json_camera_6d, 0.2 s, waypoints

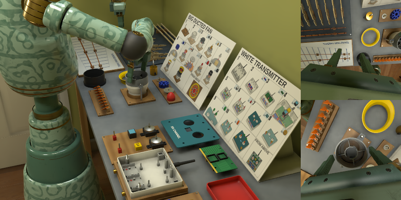R -57 -109 1728, -13 82 56, 46 -45 77, 108. L -134 -340 1909, 4 87 49, 0 49 -87, 56. Base. Camera 859, -3 -87 -49
{"right": {"position": [-0.057, -0.109, 1.728], "rotation": [-0.878, -0.360, 0.316, 0.460, -0.448, 0.767], "gripper": 0.108}, "left": {"position": [-0.134, -0.340, 1.909], "rotation": [0.999, -0.036, -0.018, 0.002, 0.490, -0.872], "gripper": 0.056}, "base": [0.000, 0.000, 0.000]}

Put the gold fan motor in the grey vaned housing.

{"right": {"position": [-0.053, -0.121, 1.707], "rotation": [-0.960, -0.244, 0.137, 0.242, -0.482, 0.842], "gripper": 0.108}, "left": {"position": [-0.105, -0.314, 1.909], "rotation": [0.981, 0.060, -0.185, -0.191, 0.486, -0.853], "gripper": 0.056}, "base": [0.000, 0.000, 0.000]}
